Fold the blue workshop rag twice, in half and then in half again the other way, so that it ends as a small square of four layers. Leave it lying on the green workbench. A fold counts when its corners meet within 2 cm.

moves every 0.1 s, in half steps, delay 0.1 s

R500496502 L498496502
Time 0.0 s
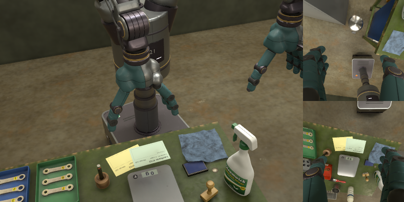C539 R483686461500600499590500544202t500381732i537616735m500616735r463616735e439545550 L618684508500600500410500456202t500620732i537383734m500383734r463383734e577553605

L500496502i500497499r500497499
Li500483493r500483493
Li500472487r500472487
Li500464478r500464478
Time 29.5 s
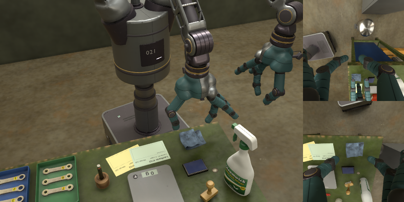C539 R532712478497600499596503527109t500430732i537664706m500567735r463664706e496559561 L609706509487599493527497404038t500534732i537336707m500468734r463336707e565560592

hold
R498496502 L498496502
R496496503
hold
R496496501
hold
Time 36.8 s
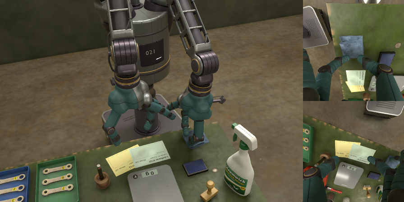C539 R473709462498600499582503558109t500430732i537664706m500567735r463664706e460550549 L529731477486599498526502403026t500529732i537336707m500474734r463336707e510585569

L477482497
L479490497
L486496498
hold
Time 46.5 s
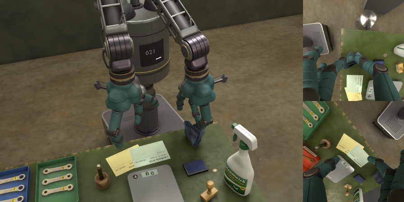C539 R469704460499600498542503591109t500430732i537664706m500567735r463664706e450547548 L540717483511599503533499405000t500518733i537376732m500490735r463375733e488584574

R496490501500480500500 L477488493505500477500e411626503
R496490501500482500500 L483486494505500479500e432632504
R498490500500482500500 L479486495505502481500e448634506
R496488501498478500500 L488474500506504483500e469598507
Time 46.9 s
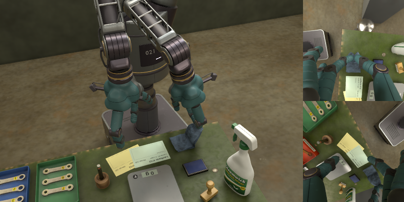C539 R468702459499600498528503596109t500430732i537664706m500567735r463664706e447547548 L536715481526596507533498406000t500518733i537376732m500490735r463375733e468607576

R494486501500474500500 L501456506504502487500e488552502
R496484501500476500500 L513446508501500492500
R498488500500482500500 L518456510
R499496504500490500500 L513478508
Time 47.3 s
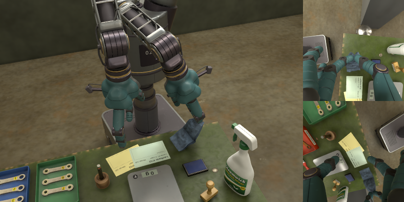C539 R467700459499600497511503599109t500430732i537664706m500567735r463664706e444546549 L536707482533594508532497405000t500518733i537376732m500490735r463375733e463619577

Lt500475488m500536480r500501500
L500496502502500500500t500480491i500503501m500529485r500503501
Lt500485494i500505502m500521490r500505502
Lt500487495i500503501m500519492r500502501
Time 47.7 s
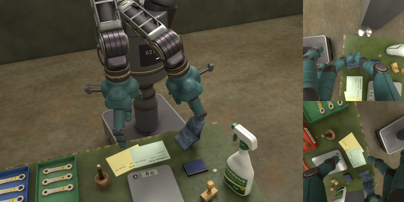C539 R467700459499600497508503600109t500430732i537664706m500567735r463664706e443546548 L537705482533594509532498405000t500518733i537378733m500490735r463377733e463617577

L503496504i500499500r500500499
L509500507497500505500r500498499
L518506509496500511500i500497499r500497499
L530516514491500522500
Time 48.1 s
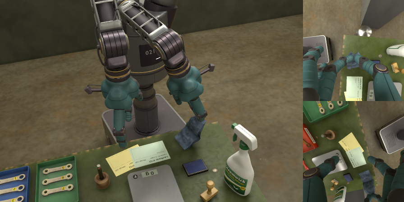C539 R467700459500600497508503600109t500430732i537664706m500567735r463664706e443546548 L538706482532595508532498405000t500518733i537378733m500490735r463378733e463617577

L541522518488500530500t500484493m500522489
L550530521487500536500t500482492m500526487e555464478
L551532519488500538500t500479491m500530485
L549540519488500538500t500477490m500533483
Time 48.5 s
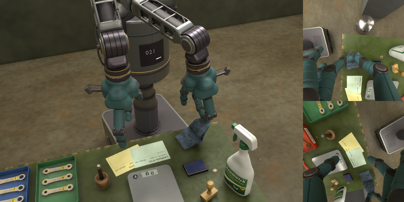C539 R467700459499600497508503600109t500430732i537664706m500567735r463664706e443546548 L546712485511599501532497405000t500518733i537377733m500490735r463376733e469610575

L547548519488500538500t500475488m500536480
L543554518487500536500t500474488m500537480e598494469
L541558518487500536500e607504470
L535556515489500532500e599514475
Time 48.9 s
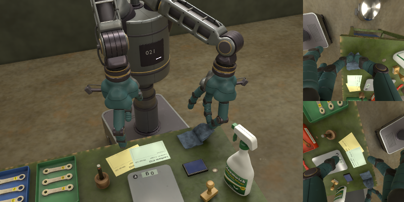C539 R467700459500600497508503600109t500430732i537664706m500567735r463664706e442546548 L554723487485599492532498405000t500518733i537377733m500490735r463376733e487604569

R500496502 L528550512490498526500e588520479
L515538508492498517500
L505528507r500500499
L499512504t500482491i500492496m500527485r500492496
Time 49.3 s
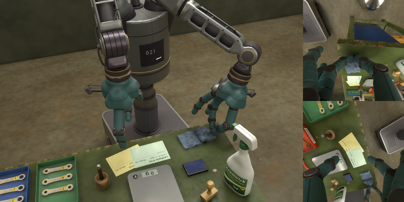C539 R467701459499600497508503600109t500430732i537664706m500567735r463664706e442546548 L558733489468594487533498406000t500518733i537377733m500490735r463376733e504607565

L499502504t500500496i500475486m500502494r500478488
Lt500515499i500474485m500481499r500470482
Lt500519500i500472482m500476500r500472481
L502498502t500521502i500480485m500477503r500480485
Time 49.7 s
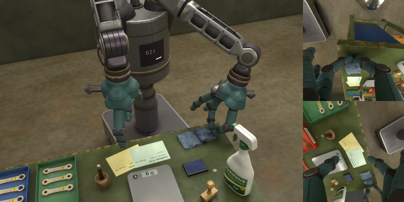C539 R467701459500600497508503600109t500430732i537664706m500567735r463664706e443546548 L558734489469594486533497406022t500527731i537347716m500476733r463347715e504607565

Lt500516501m500485502
Lt500511501m500490502
Lt500501500i500495495m500492501
Lt500496500i500495495
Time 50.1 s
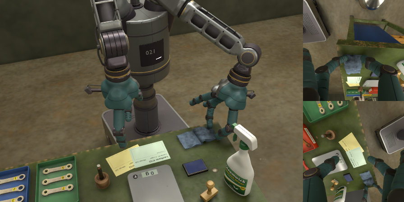C539 R467701459499600497508503600109t500430732i537664706m500567735r463664706e442546548 L558734489469594487533498406048t500542732i537340710m500465734r463336707e505607565

Lt500494500
Li500495495m500496502
Lt500497500m500497502
Li500494495
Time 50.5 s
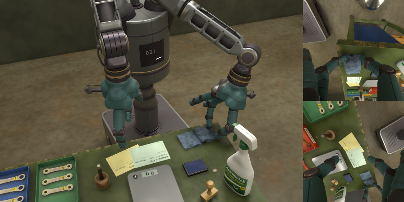C539 R467701459499600497508503600109t500430732i537664706m500567735r463664706e442546548 L558734489469594487533498406045t500537732i537340710m500464734r463336707e505607565

Li500496496m500498502
Re482512489
Re468514487 Lt500501500m500498502
Re465514485 Lm500498502
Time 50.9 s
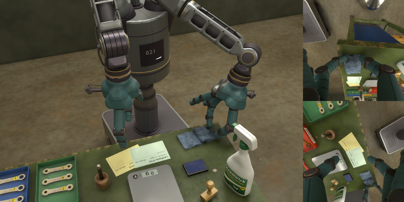C539 R467701459499600497508503600109t500430732i537664706m500567735r463664706e439547548 L558734489468594487533498406043t500536732i537336706m500464735r463336707e505607565

Re468514487 Lm500499501
R505494503t500502500m500498500e470516486 L501500504
R513498506500504498500t500508500m500492500e478516487 L501490504
R524502511500510498500t500512500m500488500e498514488 L505474503m500499501
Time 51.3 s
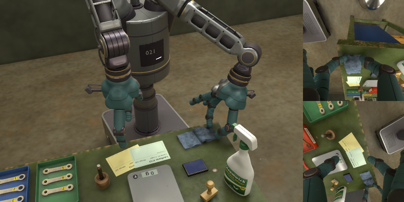C539 R468701459499600497509503600104t500432732i537664706m500565735r463664706e433548546 L558734489468594487533498406044t500537732i537336706m500465735r463336707e505607565

R541508518500518500500t500512500m500488500e525510490 L519454507500502498500
R560510525500526500500t500512500m500488500 L539442514501502496500m500502499
R575514531500532502500t500512500m500488500 L566442521503502493500e526486500
R582516534500534502500t500512500m500487500 L584448524502504490500e536496497
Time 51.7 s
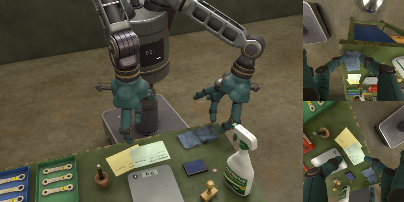C539 R477703462500600497524503597078t500445732i537664706m500551735r463664706e437548546 L563725490471595487533497406044t500537732i537336706m500465735r463336707e505603565

R582520534498534502500t500512500m500487500 L593454527504504489500e542496498
R582518532498534500500t500512500m500487500 L595454528504504489500e546496497
R582516534500534500500t500512500m500494500 L595452528502504488500e544496497
R582516534500534500500t500506500m500495500 L593454528502504488500e544500497
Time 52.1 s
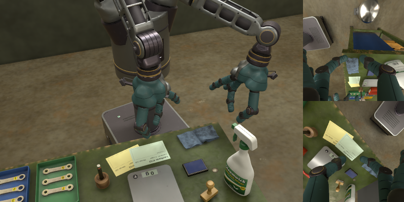C539 R493708468499600497548503588048t500459732i537664706m500535735r463664706e450549547 L582716495478597490529497404043t500537732i537336706m500466735r463336707e512600565

R582518532500534500500t500501500m500499500 L589458527504502487500e544502497
R582516532500534500500t500503499i500498502m500493498r500498502 L582460524504502489500e544500499
R579516531500534500500t500502500i500500501m500499500r500501500 L563468519503502491500e535500501
R579516529500534500500t500503499i500499501m500496499r500499501 L545478514501500494500e524504500
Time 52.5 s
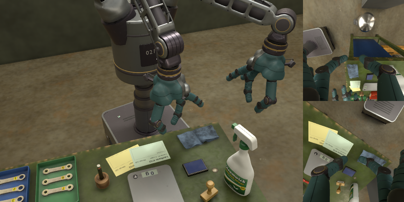C539 R510712475498600498569503572038t500464732i537664707m500530734r463663707e464552549 L600708500485599493527498404043t500537732i537336706m500466735r463336707e520598565

R576516523500534500500t500501500i500500499m500502500r500501499 L522486509499500494500e514508496
R575516517500534500500i500501499
R572516511498534500500i500505495m500502501 L498496502500500498500
R570514508498534500500i500504496
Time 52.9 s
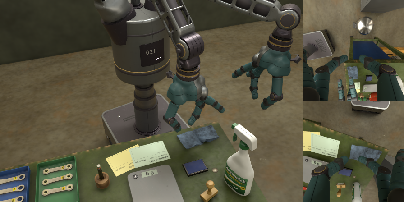C539 R526716478497600499585503552038t500465732i537660710m500531734r463664706e478557551 L605706502487599493527497404043t500537732i537336706m500466735r463336707e522597565

R565514504498532498500i500505495 L500498502
R557512504500530498500
R543508502500522498500i500504496
R531504501498514498500i500504496
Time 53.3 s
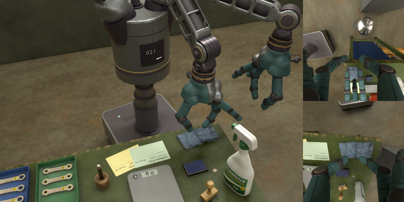C539 R539719479497600500595503531039t500465732i537660710m500532735r463664706e489563552 L605706502487599493527497404043t500537732i537336706m500466735r463336707e522597565

R514500502498506498500
Ri500504496
hold
Ri500504496
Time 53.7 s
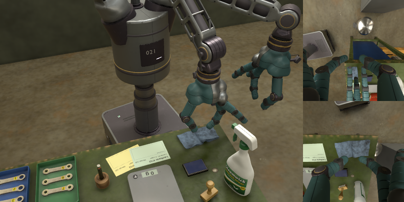C539 R542720479497600499596503526038t500465732i537658712m500532735r463664706e492565553 L605706502487599493527497404043t500537732i537336706m500466735r463336707e521597565

Ri500504496
Ri500504496
R498496500i500504496
R496496501i500504497 L496496501
R496498501i500505496
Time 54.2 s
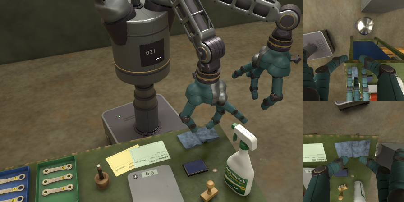C539 R542720479497600499596503527038t500465732i537654715m500532735r463664706e492565553 L605706502487599493527497404043t500537732i537336706m500466735r463336707e522597565

Ri500506494
Ri500506494
Ri500506494
R499502504i500507494
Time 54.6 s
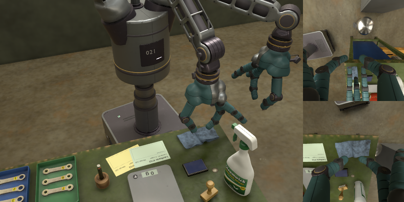C539 R542720479497600499596503527038t500465732i537656714m500532735r463664706e492565553 L604706501487599493527497404043t500537732i537336706m500466735r463336707e521597565

R498516510500498500500
R497534519500496500500
R498550525500494500500i500506494
R498550525500494500500i500506494
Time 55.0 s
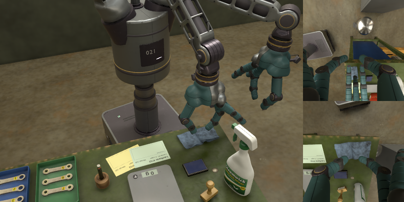C539 R542724480497600499596503528038t500465732i537659711m500532735r463664706e492567552 L604706501487599493527497404043t500537732i537336706m500466735r463336707e521597565

R498540516i500506494e517530493
R499526508
R501520504
R498512500
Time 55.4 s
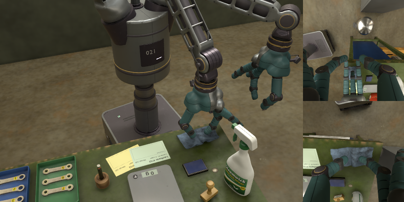C539 R542734483497600499595503530038t500465732i537659711m500531734r463664706e495571551 L604706501487599493527497404043t500537732i537336706m500466735r463336707e521597565

R496508501
Rm500502501
hold
Rm500503501
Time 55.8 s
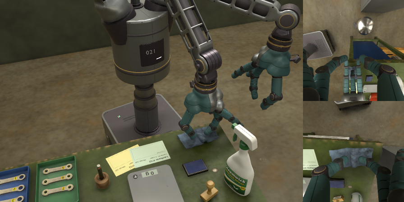C539 R542734483498600499595502531037t500465732i537659711m500530733r463664706e494571551 L604706502487599493527497404043t500537732i537336706m500466735r463336707e522598565

Rt500504500i500505495m500498501
hold
Rt500504500
Rt500504500m500497501
Rt500504500
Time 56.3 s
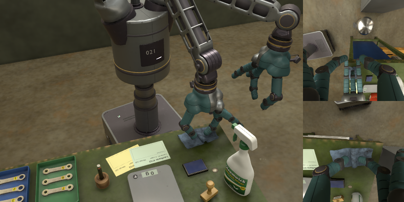C539 R542734483498600499595502530032t500468732i537658712m500528733r463664706e495571551 L604706501487599493527497404043t500537732i537336706m500466735r463336707e522598565

Rt500504500m500497501
Rt500504500m500497501
Rt500504500
Rt500504500m500497501
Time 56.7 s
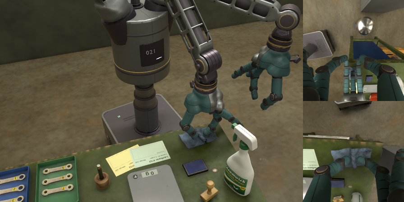C539 R542734483498600499595503530024t500472731i537658712m500524733r463664706e495571551 L604706501487599493527497404043t500537732i537336706m500466735r463336707e521598565

Rt500504500
Rm500497501
Rt500504501m500497501
hold
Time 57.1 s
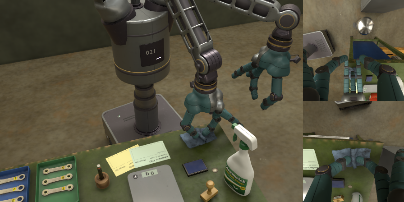C539 R542734483497600499595503530016t500477731i537658712m500521733r463664706e495571551 L604706501487599493527497404043t500537732i537336706m500466735r463336707e521598565

Rt500504500m500497501
Rt500505500m500497501
Rt500499500m500497501
Rm500497501
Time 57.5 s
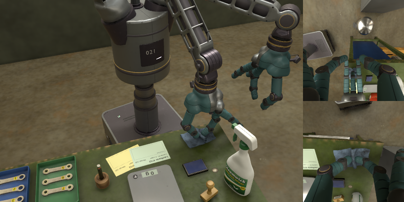C539 R542734483497600499595503530007t500480732i537658712m500516734r463664706e495571551 L604706501487599493527497404043t500537732i537336706m500466735r463336707e521598565

Rt500503499i500506495m500496499r500499501
Rt500513496i500502498m500484493r500492507
Rt500521491i500496503m500473486r500490508
Rt500523490i500490508m500468484r500490508
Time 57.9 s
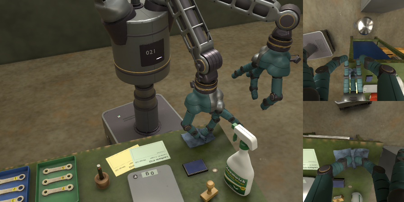C539 R542734483497600499595503530004t500481731i537660711m500514734r463662708e495571551 L604706501487599493527497404043t500537732i537336706m500466735r463336707e522598565

Rt500521491i500491507r500490508
Ri500494504r500490507
Ri500496502r500489507
Ri500498501r500489507
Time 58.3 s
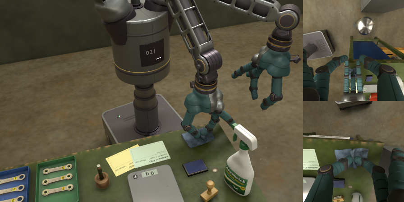C539 R542734483497600499595503530000t500484730i537643724m500512733r463647720e495572551 L604706501487599493527497404043t500537732i537336706m500466735r463336707e521598565

R499498504i500502499r500489506
R499486504r500489506
R498472502r500489506
R498460500r500490505
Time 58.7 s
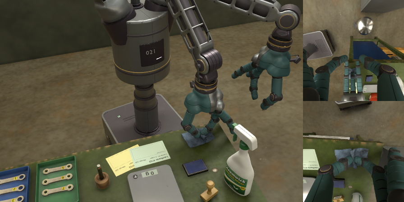C539 R541734483497600499595503530000t500484731i537640726m500512733r463635727e495571551 L604706501487599493527497404043t500537732i537336706m500466735r463336707e521598565

R498464502i500501499
R499480504
hold
hold
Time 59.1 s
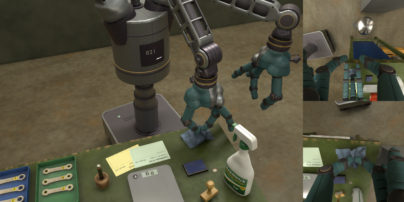C539 R541728483497600499595503530000t500484731i537638727m500512733r463625732e493567553 L604706501487599493527497404043t500537732i537336706m500466735r463336707e521597565

hold
hold
R502488502501500494500
R506478501504500487500
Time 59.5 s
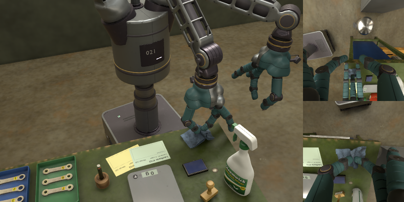C539 R541728483497600499595503530000t500484731i537636728m500512733r463625732e493567553 L604706501487599493527497404043t500537732i537336706m500466735r463336707e521598565

R510462500507502477500
R515454504510502470500m500469484
R516446502511502464500
R517446504513502464500
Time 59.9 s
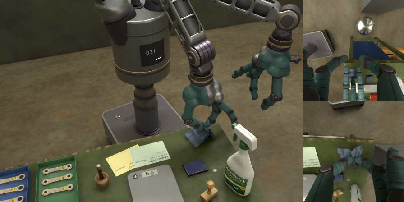C539 R544722484510599503595489529000t500484731i537636728m500512733r463625732e482563549 L604706501487599493527497404043t500537732i537336706m500466735r463336707e521597565

R516446502512504462500
R519448503512504462500
R514452500512504462500
R508462501513502464500
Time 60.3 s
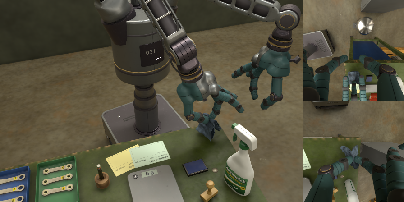C539 R549712484534593509590464526000t500484731i537636728m500512733r463625732e462560542 L604706501487599493527497404043t500537732i537336706m500466735r463336707e522598565

R489492496509502468500
R473522492507502477500
R464542491506500483500e443560460
R465544493504500487500e454560464
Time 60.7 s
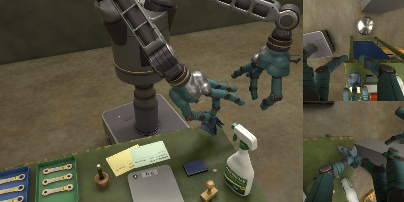C539 R548710483552584514581446522000t500484731i537636728m500512733r463625732e444565535 L604706501487599493527497404043t500537732i537336706m500466735r463336707e522598565

R465544493504500489500e459558468
R463544493502502490500e459556472
R465540493502502490500
R463540493501500492500
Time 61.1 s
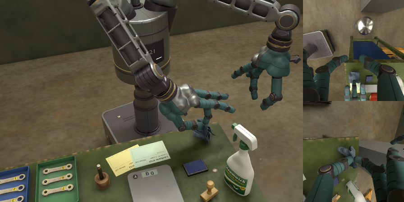C539 R541720481558580516577440521000t500484731i537636728m500512733r463625732e435575530 L604706501487599493527497404043t500537732i537336706m500466735r463336707e521597565

R465534493501500494500
R465528493501500496500
R469520495
R469516495500502498500
